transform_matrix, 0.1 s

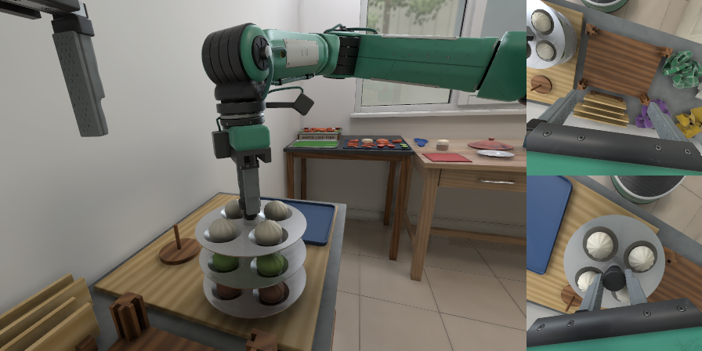R 575 -36 1006, -1 0 -100, -54 84 1, 34. L 639 205 1152, 0 0 -100, 0 100 0, 110. Base. Camera 449 302 1164, 27 -91 -31, -96 -27 -5
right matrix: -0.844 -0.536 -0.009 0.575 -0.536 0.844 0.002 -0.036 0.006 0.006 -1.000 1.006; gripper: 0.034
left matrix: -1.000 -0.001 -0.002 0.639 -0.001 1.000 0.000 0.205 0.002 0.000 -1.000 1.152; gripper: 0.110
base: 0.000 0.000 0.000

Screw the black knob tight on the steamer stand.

right matrix: -0.996 -0.086 -0.004 0.575 -0.086 0.996 0.003 -0.036 0.003 0.003 -1.000 1.006; gripper: 0.000
left matrix: -1.000 -0.001 -0.001 0.638 -0.001 1.000 0.001 0.206 0.001 0.001 -1.000 1.152
